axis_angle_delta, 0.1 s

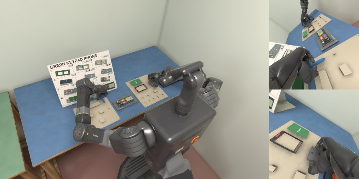R 486 -287 11, 0 17 -99, 100 -2 0, 30, tips 16 16 108, 16 78 109, 6 44 69, -10 40 61, -21 39 55. L 525 139 32, 0 0 -100, -8 100 0, 2, tips 18 -35 106, 18 -58 108, 6 -45 63, -10 -43 56, -22 -42 51. Base. Camera -214 440 1015, 53 -42 -74, -54 -84 9

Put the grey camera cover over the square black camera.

right position: 0.0 0.0 0.3; gripper: 1.5; thumb: 0.0 0.4 -0.1; index: 0.0 -0.3 -0.1; middle: 0.0 0.0 -0.2; ring: 0.0 0.0 -0.2; little: 0.0 0.1 -0.1
left position: 0.0 0.0 0.0; gripper: 0.0; thumb: 0.0 -0.6 -0.3; index: 0.1 0.6 -0.3; middle: 0.0 0.0 0.1; ring: 0.0 0.0 0.1; little: 0.1 0.0 0.1
base: 0.0 0.0 0.0
